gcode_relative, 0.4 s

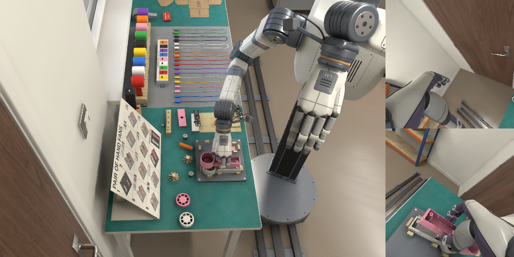R 346 -272 104, 1 0 -100, 92 39 1, 30, tips 15 24 124, 23 68 125, 6 69 125, -10 43 56, -22 42 51. L 597 -68 758, 0 0 -100, -100 0 0, 96, tips 15 12 123, 21 -106 124, 4 -106 125, -13 -107 122, -28 -104 102. Base. Camera 1110 -101 1342, -55 -23 -80, -41 91 2

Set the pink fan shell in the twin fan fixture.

T1 G91 G1 X-78.2 Y-30.6 Z-21.5 A-0.5 B-0.1 C2.3 S14.9
